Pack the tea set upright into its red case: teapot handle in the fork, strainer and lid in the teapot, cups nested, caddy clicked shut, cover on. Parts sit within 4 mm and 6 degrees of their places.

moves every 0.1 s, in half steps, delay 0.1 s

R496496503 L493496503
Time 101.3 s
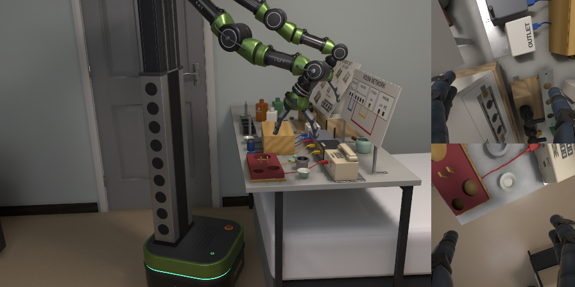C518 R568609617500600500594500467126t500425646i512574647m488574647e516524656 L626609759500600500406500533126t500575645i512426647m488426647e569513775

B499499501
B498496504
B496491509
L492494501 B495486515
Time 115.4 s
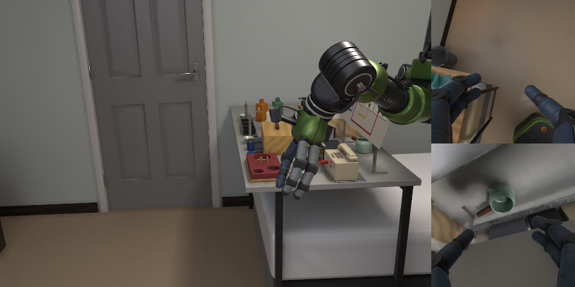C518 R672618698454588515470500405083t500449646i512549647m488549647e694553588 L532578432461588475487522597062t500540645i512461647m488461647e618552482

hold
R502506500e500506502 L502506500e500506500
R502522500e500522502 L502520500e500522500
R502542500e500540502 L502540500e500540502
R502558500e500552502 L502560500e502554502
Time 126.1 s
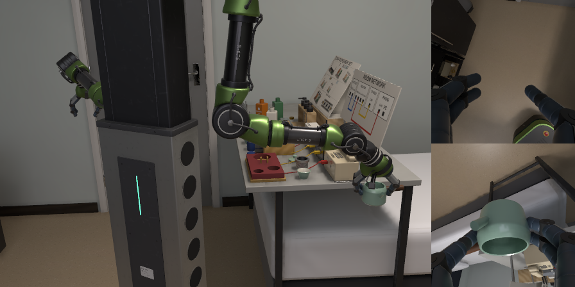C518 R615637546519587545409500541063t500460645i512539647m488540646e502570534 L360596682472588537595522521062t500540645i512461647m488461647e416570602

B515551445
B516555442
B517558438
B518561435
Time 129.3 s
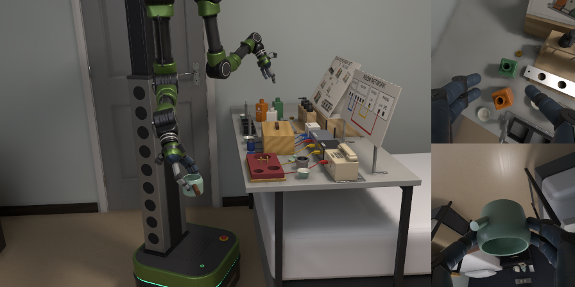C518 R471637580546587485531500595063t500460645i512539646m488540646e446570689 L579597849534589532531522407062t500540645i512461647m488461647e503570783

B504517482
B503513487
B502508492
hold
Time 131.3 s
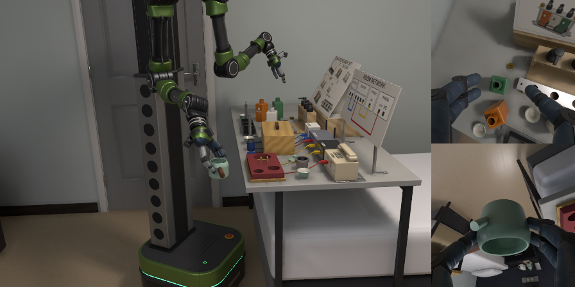C518 R501630599544588482538500592063t500460645i512539646m488540646e434569695 L587596848535588531527522406062t500540645i512461647m488461647e509570786

R617498584500506498500
R607498596
R599498606500504498500
R587498616502504498500
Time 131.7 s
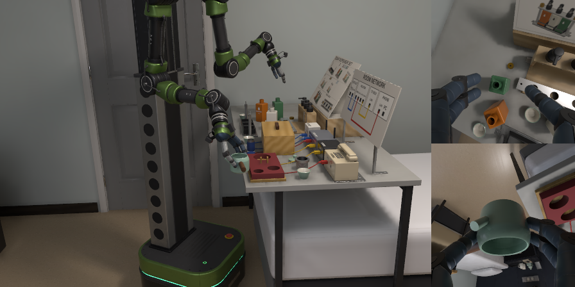C518 R521630614544588480541501591063t500460645i512539646m488540646e431570687 L587596848535588531527522406062t500540645i512461647m488461647e509570786

R576498624502504498500
R563498631502504498500
R554500636502504498500
R543500641502504498500
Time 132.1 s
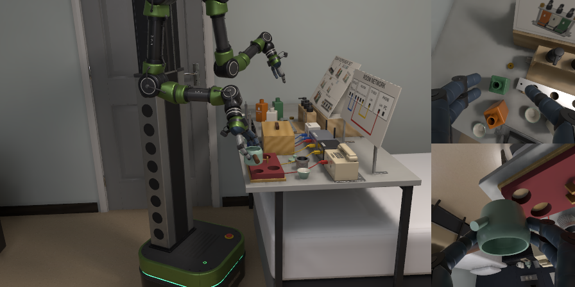C518 R532630633544587478544501590063t500460645i512539646m488540646e432570680 L587596848535588531527522406062t500540645i512461647m488461647e509570786

R535500642
R531498643502504500500
R527500644
R527506644504504501500
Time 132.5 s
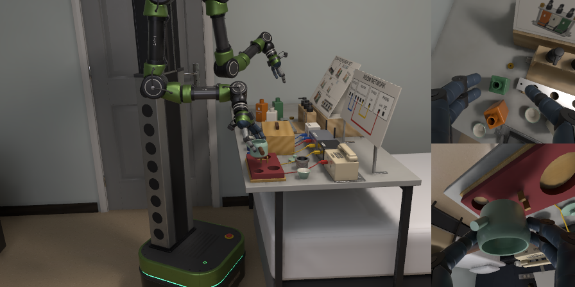C518 R537630652544587477546501589063t500460645i512539646m488540646e436571675 L587596848535588531527522406062t500540645i512461647m488461647e509570786

R525518636504504499500
R518540605
R511558567
R502552532
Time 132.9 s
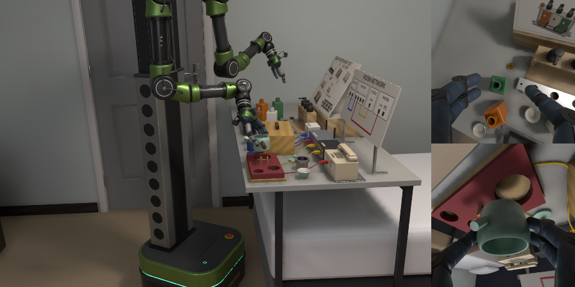C518 R541633672544586476547500588063t500460645i512539646m488540646e444572675 L587597848535588531527522406062t500540645i512461647m488461647e509570786

R500532512502500502500
hold
hold
hold
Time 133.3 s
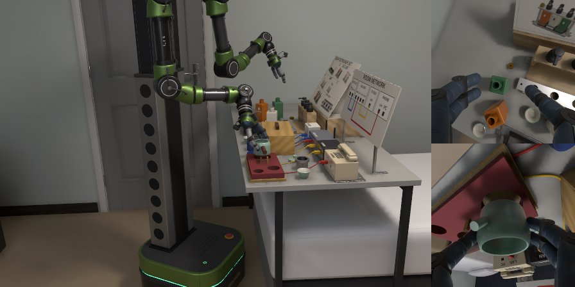C518 R542638674544587477548499588063t500460645i512539646m488540646e446572676 L587596848535588531527522406062t500540645i512461647m488461647e509570786

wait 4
R497498496
hold
hold
hold
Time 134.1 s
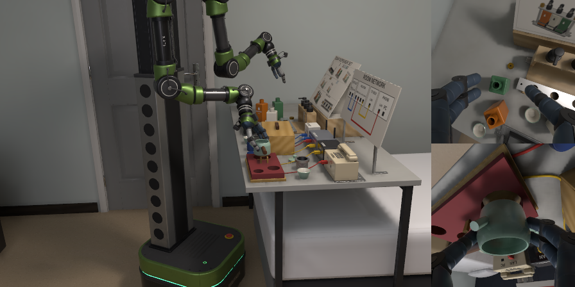C518 R542639674543587477548499588063t500460645i512539646m488540646e446572676 L587597848535588531527522406062t500540645i512461647m488461647e509570786

hold
R496510501
R496522503
R496534503
R498538500
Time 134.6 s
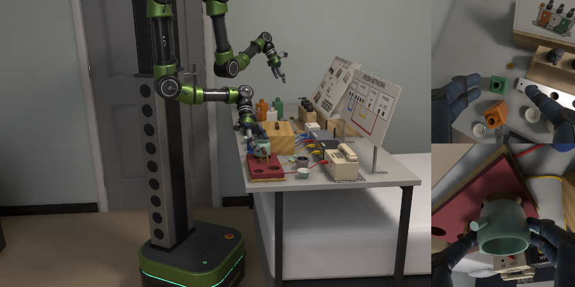C518 R542641674544587477548499588063t500460645i512539646m488540646e446572676 L587597848535588531527522406062t500540645i512461647m488461647e509570786

R498538500
R498532500
R498520500
hold
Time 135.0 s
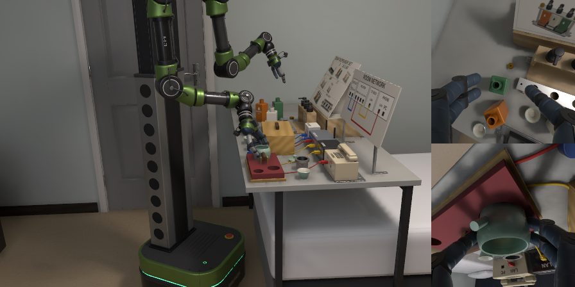C518 R542647674544587477548499588063t500460645i512539646m488540646e448572677 L587597848535588531527522406062t500540645i512461647m488461647e509570786

hold
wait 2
R498500500t500517498i500485498m500485498
Rt500506500i500495500m500495500
Rt500499500i500501500m500501500
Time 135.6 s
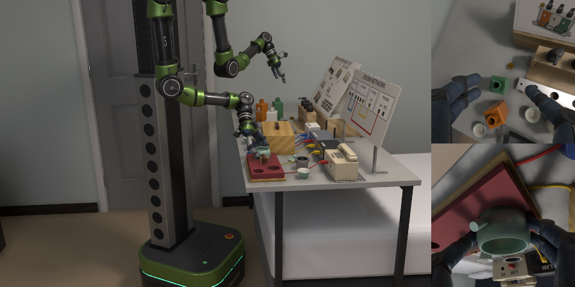C518 R542647674544587477548499588064t500458645i512539646m488540646e448572677 L587597848535588531527522406062t500540645i512461647m488461647e509570786

Rt500498500i500502500m500502500
Rt500498500i500504500m500504500
Rt500497500i500505500m500505500
Rt500494500i500510500m500506500
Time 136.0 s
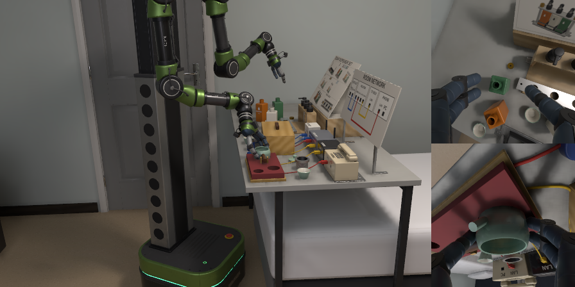C518 R542647675544587477548499588070t500455645i512541646m488543647e448572677 L587597848535588531527522406062t500540645i512461647m488461647e509570786

Rt500495500i500510500
Rt500497500i500509500m500503500
Ri500503500
R498494498i500499500
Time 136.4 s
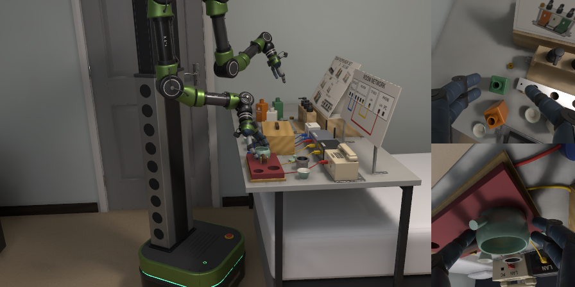C518 R542647675544587477548499588082t500451645i512551646m488548647e448572677 L587597848535588531527522406062t500540645i512461647m488461647e509570786

R498470498i500497500
R503446495502494502500t500504500i500495500m500496500
R530434484507478513500t500505500i500494500m500495500
R561440468510460522500t500505500i500494500m500495500
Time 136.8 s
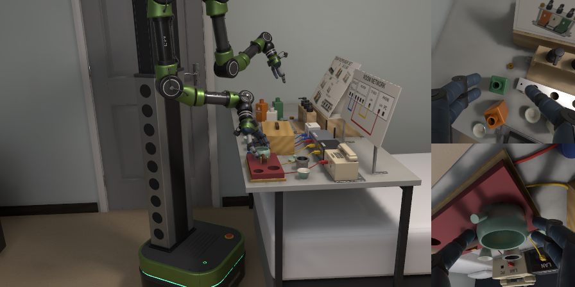C518 R542642674543587478546499589077t500452645i512547646m488546647e447572676 L587597848535588531527522406062t500540645i512461647m488461647e509570786

R593456454510446533500t500503500i500497500
R608474447509438537500t500510499i500492500m500492499
R615486442505436540500t500504500i500497500m500497500
R617492441503434540500t500499500i500500501m500501500
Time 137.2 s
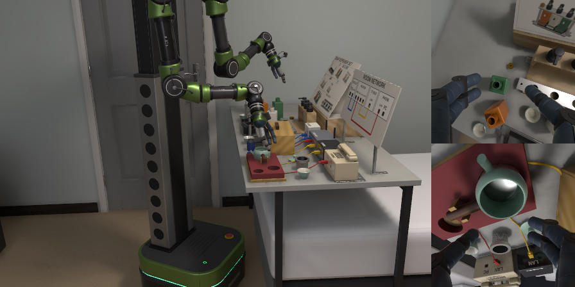C518 R556636669532595494521499598063t500460645i512540646m488539646e459571678 L587596848535588531527522406062t500540645i512461647m488461647e509570786

R617496441499434541500
R614498444497436539500i500502500
R603504450494442534500
R586508459493450528500
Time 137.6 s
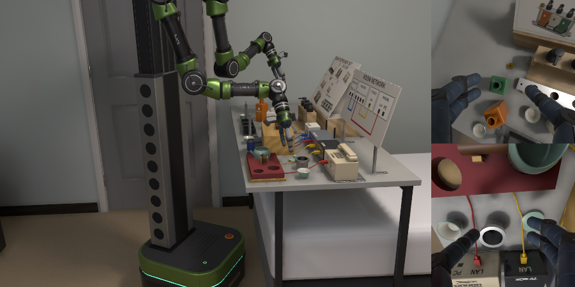C518 R576637659508600502483500598067t500457645i512542647m488542646e483565676 L587597848535588531527522406062t500540645i512461647m488461647e509570786

R556508473495466519500
hold
hold
hold
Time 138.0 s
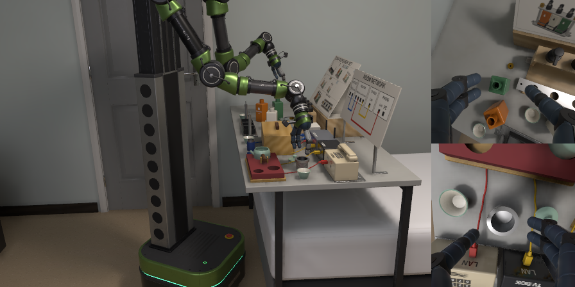C518 R583638656500600500469499595068t500457645i512542646m488542646e493560675 L588597848535588531527522406062t500540645i512461647m488461647e509570786

hold
hold
R498518498
R498534498498500498500
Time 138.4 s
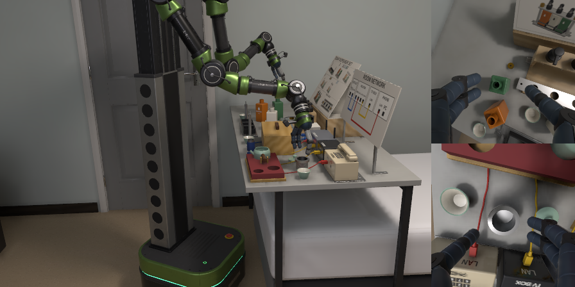C518 R583638656500600500468500595068t500457645i512542646m488542646e494560675 L587596848535588531527522406062t500540645i512461647m488461647e509570786

R498548498
R496552499
R496546499
R496536501
